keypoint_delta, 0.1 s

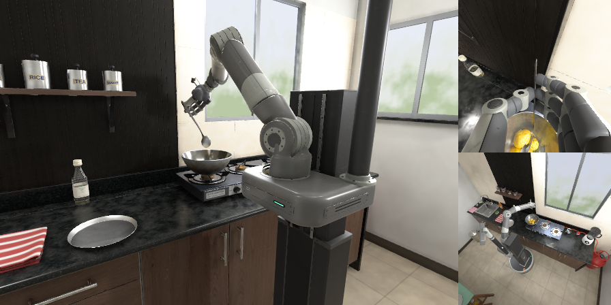R -229 56 1398, -64 65 41, 53 -1 85, 0, tips 0 -10 175, 30 8 178, 0 9 177, -30 9 177. Base. Camera 1346, 0 21 98, 100 -1 0

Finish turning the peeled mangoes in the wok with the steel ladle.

R477495475513503518515501516t500524487i500486494m500485493r500487494 B500500500
